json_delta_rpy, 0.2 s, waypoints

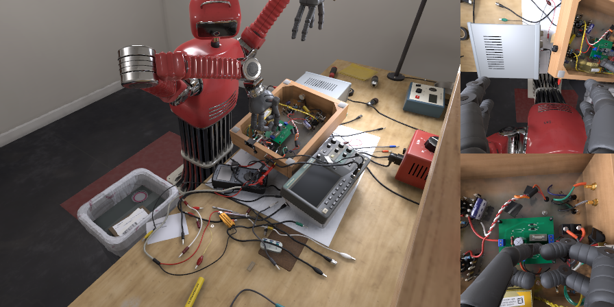R 477 -167 935, 40 18 -90, -17 -95 -26, 0, tips 0 1 147, 18 11 108, -18 11 109, -18 -11 108. L 438 116 1190, 0 0 -100, 0 -100 0, 126, tips 18 74 147, 18 -74 147, -18 -74 147, -18 74 147. Camera 857 -942 1535, -45 62 -64, 81 58 -1

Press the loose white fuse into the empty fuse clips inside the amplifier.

{"right": {"position": {"x": -0.4, "y": -0.6, "z": 3.0}, "rotation": {"roll": 0.0, "pitch": 0.2, "yaw": 0.1}, "thumb": {"thumb_x": -0.8, "thumb_y": -6.4, "thumb_z": 2.6}, "index": {"index_x": 0.0, "index_y": 0.2, "index_z": 0.2}, "middle": {"middle_x": 0.0, "middle_y": 0.2, "middle_z": 0.6}, "ring": {"ring_x": 0.0, "ring_y": -0.7, "ring_z": -0.6}}, "left": {"position": {"x": 0.5, "y": 0.2, "z": -0.4}}}
